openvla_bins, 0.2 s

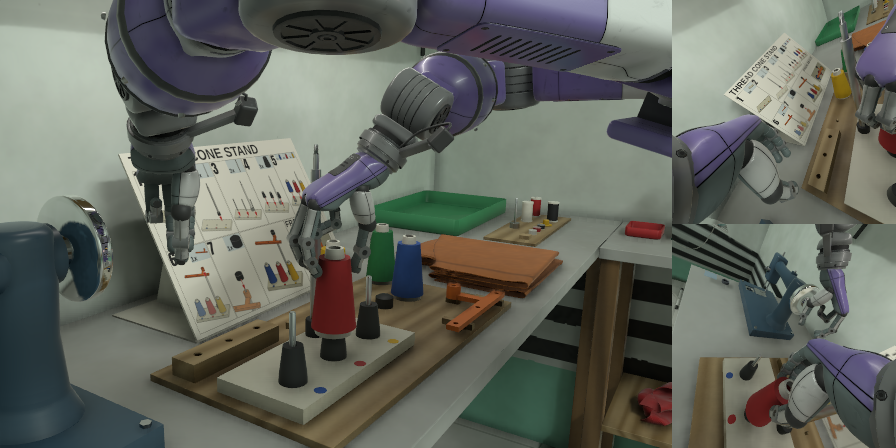R -1 49 751, -2 97 22, -97 4 -26, 35, tips 15 22 124, 24 72 125, 6 72 125, -10 43 56. L -180 26 706, -1 98 21, 26 21 -94, 35, tips 15 -22 124, 24 -72 125, 6 -72 125, -10 -40 66. Base. Camera 360, 1 -98 -21

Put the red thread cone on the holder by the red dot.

128 142 131 128 128 128 54 128 128 128 128 128 128 128 128 128 128 128 128 128 128 128 128 128 128 94 128 128 128 128 128 128 128 128 128 128 128 128 128 128 128
